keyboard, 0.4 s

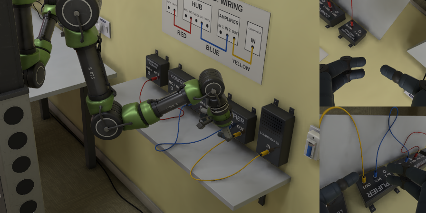R 194 908 1419, -6 81 58, -60 -50 63, 45, tips 0 -32 129, 12 31 131, -12 30 131. L -296 814 2015, 72 66 23, -66 53 54, 24, tips 0 22 129, 12 -20 131, -12 -20 131. Base. Camera 1070, 1 50 86, 100 -1 0

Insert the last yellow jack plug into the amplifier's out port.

R> a50 r29 s35 i3 l4 x1
